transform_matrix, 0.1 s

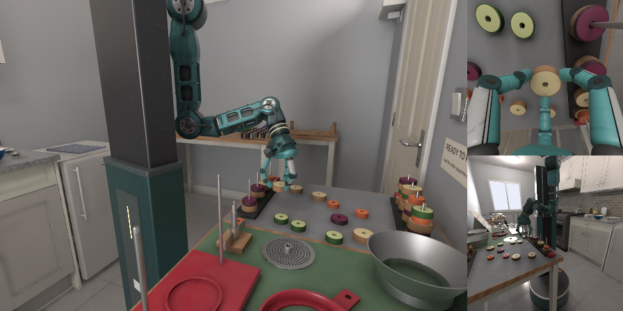R 200 -263 946, 0 0 -100, 44 90 0, 43, tips 0 -29 152, 27 16 152, -25 14 152. Base. Camera -469 -625 1231, 75 62 -25, 64 -77 -2
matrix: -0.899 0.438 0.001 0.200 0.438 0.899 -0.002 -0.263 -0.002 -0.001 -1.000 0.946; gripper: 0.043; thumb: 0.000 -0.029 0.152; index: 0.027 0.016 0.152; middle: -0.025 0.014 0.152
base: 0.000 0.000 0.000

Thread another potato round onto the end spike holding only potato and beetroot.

matrix: -0.856 0.517 0.001 0.170 0.517 0.856 -0.002 -0.241 -0.002 -0.001 -1.000 0.989; gripper: 0.028; thumb: 0.000 -0.008 0.142; index: 0.000 0.000 0.137; middle: 0.002 -0.001 0.137
